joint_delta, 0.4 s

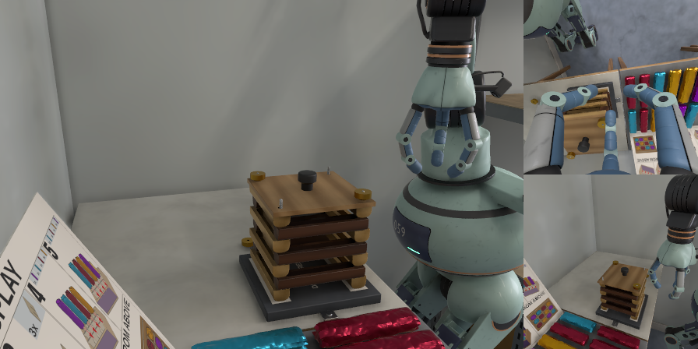R joints -54 -4 124 -9 55 8, 194 264 241, -1 -1 -100, 63 77 -1, 44, tips 0 -30 146, 25 15 146, -26 15 146. Torso joints 248. Base. Camera 637 850 444, -25 -92 -31, -96 27 0

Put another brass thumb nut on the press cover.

R651486510518486223501t500499500i501500500m500500500 B500500500
